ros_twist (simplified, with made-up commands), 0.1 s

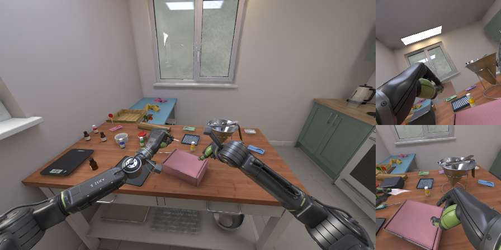R 580 -28 119, 26 58 -77, 91 -41 1, 19, tips 15 23 124, 15 71 125, 6 43 74, -10 40 66, -21 39 60. L 646 124 155, 77 -45 -45, -46 11 -88, 0, tips 15 -41 124, 17 -51 126, 6 -45 63, -10 -42 56, -22 -42 51. Base. Camera 114 7 520, 88 6 -47, 7 -100 0

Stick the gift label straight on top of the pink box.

right_twist: {linear: {x: 0.000, y: 0.000, z: 0.000}, angular: {x: 0.00, y: 0.00, z: 0.00}}
right_gripper: {position: 0.019}
right_thumb: {thumb_x: 0.000, thumb_y: 0.000, thumb_z: 0.000}
right_index: {index_x: 0.000, index_y: 0.000, index_z: 0.000}
right_middle: {middle_x: 0.000, middle_y: 0.000, middle_z: 0.000}
right_ring: {ring_x: 0.000, ring_y: 0.000, ring_z: 0.000}
right_little: {little_x: 0.000, little_y: 0.000, little_z: 0.000}
left_twist: {linear: {x: -0.136, y: -0.157, z: -0.006}, angular: {x: 0.00, y: 0.01, z: -0.29}}
left_gripper: {position: 0.000}
left_thumb: {thumb_x: 0.000, thumb_y: 0.000, thumb_z: 0.000}
left_index: {index_x: 0.000, index_y: 0.000, index_z: 0.000}
left_middle: {middle_x: 0.000, middle_y: 0.000, middle_z: 0.000}
left_ring: {ring_x: 0.000, ring_y: 0.000, ring_z: 0.000}
left_little: {little_x: 0.000, little_y: 0.000, little_z: 0.000}
cmd_vel: {linear: {x: 0.000, y: 0.000}, angular: {z: 0.00}}
